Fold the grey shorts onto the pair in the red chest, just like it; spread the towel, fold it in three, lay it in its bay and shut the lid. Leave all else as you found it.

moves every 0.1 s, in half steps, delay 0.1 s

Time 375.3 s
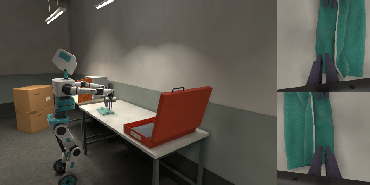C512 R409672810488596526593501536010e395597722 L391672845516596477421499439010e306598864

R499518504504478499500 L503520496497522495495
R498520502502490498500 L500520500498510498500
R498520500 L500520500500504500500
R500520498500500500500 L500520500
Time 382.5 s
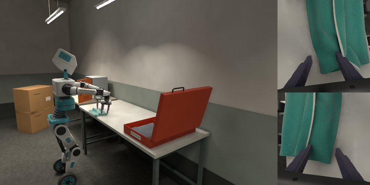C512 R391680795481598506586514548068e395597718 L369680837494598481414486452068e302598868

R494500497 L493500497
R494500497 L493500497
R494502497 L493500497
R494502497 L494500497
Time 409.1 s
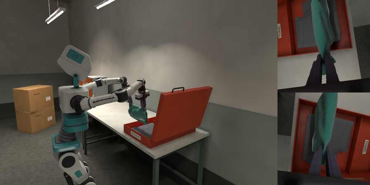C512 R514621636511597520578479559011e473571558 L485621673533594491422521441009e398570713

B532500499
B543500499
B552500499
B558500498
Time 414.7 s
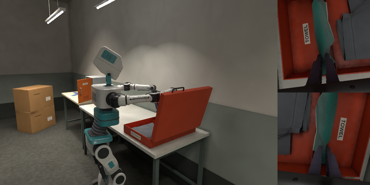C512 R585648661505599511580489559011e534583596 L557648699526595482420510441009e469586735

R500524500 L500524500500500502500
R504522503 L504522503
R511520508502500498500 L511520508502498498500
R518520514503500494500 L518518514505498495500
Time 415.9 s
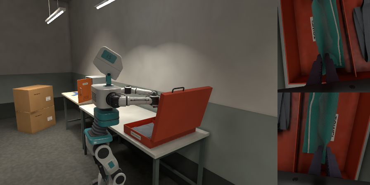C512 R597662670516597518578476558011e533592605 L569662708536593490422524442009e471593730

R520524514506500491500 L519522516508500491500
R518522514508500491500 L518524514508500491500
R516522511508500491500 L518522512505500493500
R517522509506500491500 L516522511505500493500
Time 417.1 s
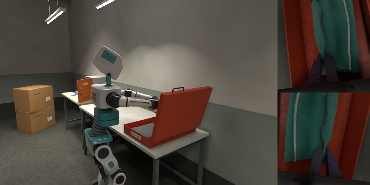C512 R605673676528592527574461555011e532599606 L576673714547588498426539445009e472600728

hold
hold
hold
R498500500 L500500500
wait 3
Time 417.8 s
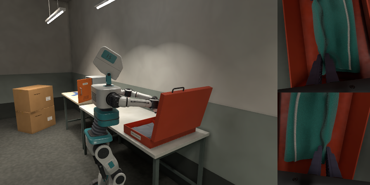C512 R604673676528592527574461555011e533599605 L576673714547588498426539445009e472600728

R502498500502500498506 L500500500502500498508
R502498500502500500510 L502500500502500498511
R502500500 L504498503
R504502503500500498522 L504500503500500500513
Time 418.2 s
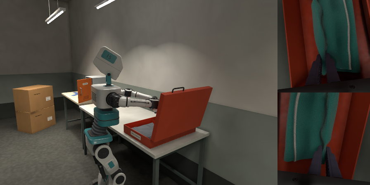C512 R605673676528592528574461555011e532599605 L576673714548588499426540445020e472600728

R505500505 L504500503502498498500
R507498503502500498512 L506500503502498498508
R509498506505500497500 L507500507503500496500
R513498509505500495500 L511500508503500494500
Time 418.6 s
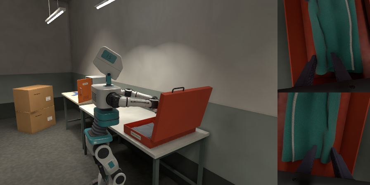C512 R606673677529591529573459555041e532599606 L578673715549587501427541445041e472600727

R518494514506500491500 L518496514506500491500
R523492517509500487500 L523492517508500489500
R523490517509500487500 L523488517508500489500
R521484516508500489500 L524484515508500489500
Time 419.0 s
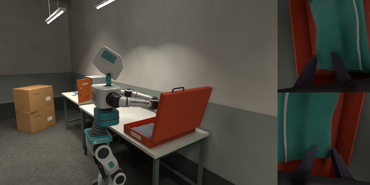C512 R610672680536587534570451552041e532600606 L582672718554584505430548448041e472600726

R517476516508500491500 L520478514508500489500
R514470511505500493500 L514472511506500491500
R507464503 L505464505
R498458498500500500500 L496458499500500502500
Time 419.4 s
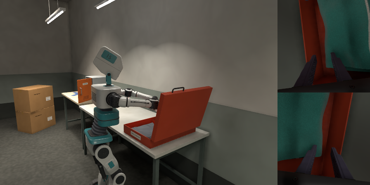C512 R614666682541583538567445550041e533598605 L585666721560579509434556450041e472597728

R491452494497500504500 L491450494497500506500
R489446492497500506500 L489446492497500506500
R487444491497500506500 L488444489495500505500
R483444491497500507500 L484442489493500505500
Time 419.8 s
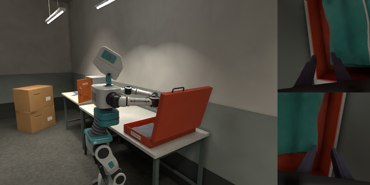C512 R612655681539585536568447551041e534591602 L583655719558581507432553449041e471590730

R476442487498498512500 L478442488493502507500
R470440484497496514500 L470442484490502508500
R463440483497496514500 L465438483488502508500
R459440482499496514500 L461438482488502508500
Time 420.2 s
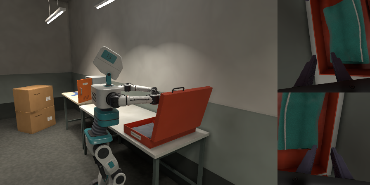C512 R606642678531588535571454553041e534584599 L578642716554584501429546446041e468583735

R465448483500498512500 L462450485493502507500
R474464487498498510500 L472464486495502505500
R485482493 L487482493
hold
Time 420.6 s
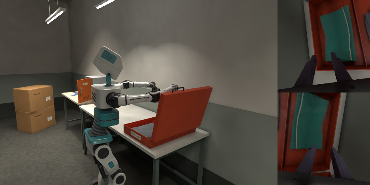C512 R599632675523591535574460555041e534580595 L571632713550586496427540445041e465578739

hold
hold
hold
hold
B497500501
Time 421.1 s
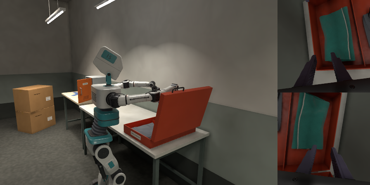C512 R599631674523591535574461555041e534580595 L571632713550587496427540445041e466578739

B490500503
B480500507
B470500510
B461499513
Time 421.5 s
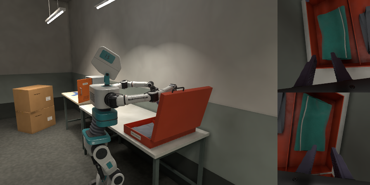C512 R591632674522591535573461556041e527580594 L562632712550587497427539444041e457578736

B453499516
B446499519
B441499521
R498498502 L496498501 B437499522
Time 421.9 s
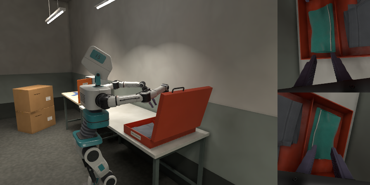C512 R568632673520591536569461560041e509580589 L537632709550587499431540440041e430578726

B435499522
B435499522
B436498522
B438498522
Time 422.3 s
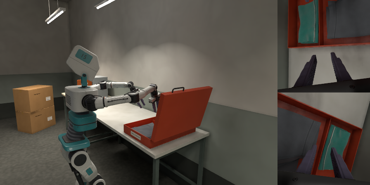C512 R540631669518591538565461565041e487580581 L506631702550586503435540435041e398578713

B442499520
B448500518
R502502500 L502502500 B455499516
L504502499 B463499513
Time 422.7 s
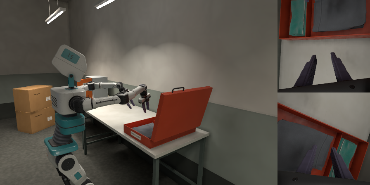C512 R517631664516591539561460569041e469580573 L481631696550586506439540431041e373578700

L504502499 B472500509
B482500506
B492500503
hold
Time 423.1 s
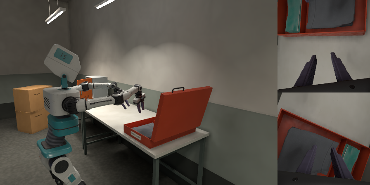C512 R509631662515591539560460570041e463580570 L472631692550586507441540430041e364578695

hold
hold
hold
hold
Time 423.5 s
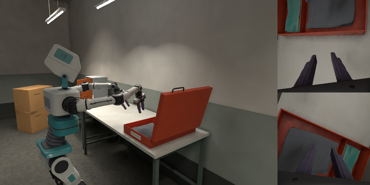C512 R509632662515591539560460570041e463580570 L473632693550587507441540430041e365578695

hold
R502482492506506503503 L487496504500500500504
R501462484511512504500 L472490509502502500510
R501442472515518507500 L457484512
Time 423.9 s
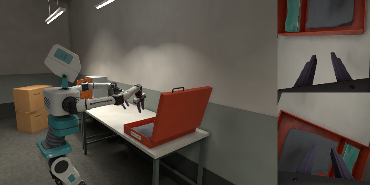C512 R509628660515589542564459565044e464579566 L470631694550586507440540431051e362577697

R503432466518522510500 L448484514502502502507
R506428460522522510500 L446484516
R506430458522522510500 L448484514500502502506
R506432456520524510500 L446486514502502502500
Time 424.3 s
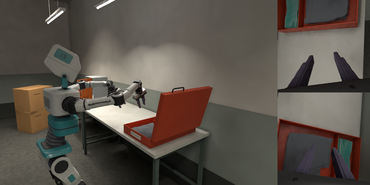C512 R510612651517583553577455546044e466576551 L458627697549587508439541432064e351575704

R507432454520524510504 L446488516502502502506
R510432451522524510500 L448488516502502502500
R510436449520524510505 L448488514502504502506
R510436449520522510500 L448492514
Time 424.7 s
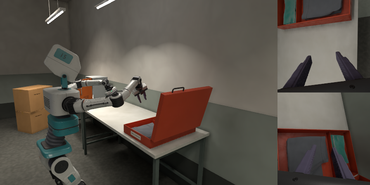C512 R512597641522575562587455523044e465575537 L446624700549587508437541434076e340573710

R510438447520522510500 L448494514502502502505
R509436441522524510500 L448494514502502502500
R509434434522524510500 L450492515502502502506
R508432428520522510500 L448494514502502502500
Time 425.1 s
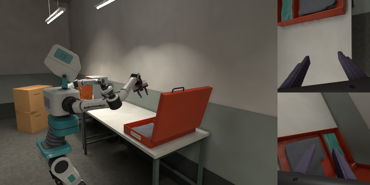C512 R514582627529565570592461499049e462575524 L435622703548587509436542435087e330573713

R509430424520522510500 L448496514502502502506
R509432422520524510500 L450496515
R512434419520524510500e475498450 L450496515502502502505
R514440419520524510500 L450496515
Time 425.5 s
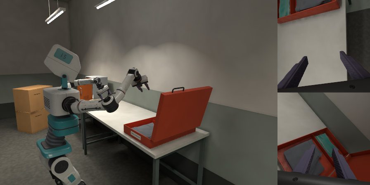C512 R517567610537556574592470476049e457575512 L423621707547588509435542437098e319574715

R518446420520522510500 L453496513502502502506
R523456423520522510500 L455496514
R530466428520524510503 L455498514502502502505e455498499
R535478434520524510500 L455500514
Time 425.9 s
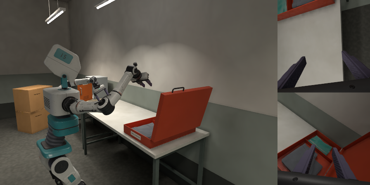C512 R522557592547547575588483456049e452578504 L413621710547588510433542438109e308574716

R540490439520522510500 L457500512502502502504
R544496441519522508500 L459502512
R546498442517522507500 L459502512500502502504
R546498442519522508500 L459500510502502500500
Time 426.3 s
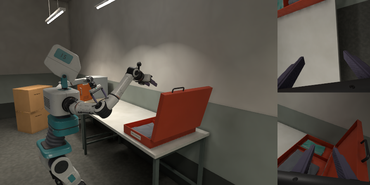C512 R531555579556540572580496440052e449581499 L403621712546588510432542440117e299576715

R546498442519520508500 L461500511502502500505
R548500440517520507500 L463502511
R548500442517522507500 L463504511502502502504
R548502440518522510500 L463504511
